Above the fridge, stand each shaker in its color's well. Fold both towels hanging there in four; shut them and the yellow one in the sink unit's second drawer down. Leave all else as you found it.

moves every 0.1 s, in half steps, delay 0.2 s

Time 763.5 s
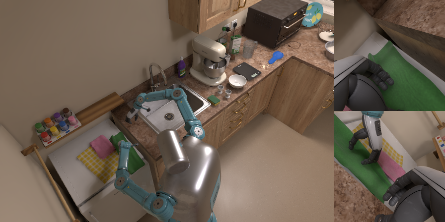C549 R413853539492599511417500445028t515525624i521568626m504568625e502788535 L397882492500600500556500417052t515486624i521420626m504419626e417827399

L500510500
L500510500
L500510500
L500500500i500499499
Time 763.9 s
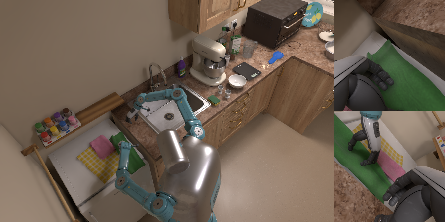C549 R413853539492599511417500445028t515525624i521568626m504568625e502788535 L397884492499600500556500417052t515486624i521420626m504419625e417828399

hold
Lm501500500
hold
hold
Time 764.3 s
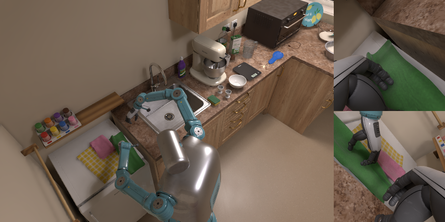C549 R413853539492599511417500445028t515525624i521568626m504568625e502788535 L397884492499600500556500417052t515487624i521420625m504420625e417828399

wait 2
L500504500m499500500
L500506500
L501508498i500500501
Lt500497500i500503500m500503500
Lt500494500i500504500m500502500
L500508500t501486498i500509499m500504499
L500508500500498500500t502479497i500513499m500506499
Lt502481496i500512498m500507499
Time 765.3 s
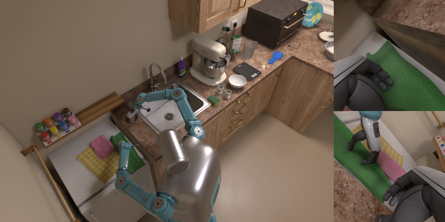C549 R413853539492599511417500445028t515525624i521568626m504568625e502788535 L397884492499600500556500417048t515484624i521422625m504422625e417828399

L499506497t501489498i500509499m500506500
L499506497t500497500m500504500
Lt499504502i500499501m500501501
Lt499511502i500494501m500498501
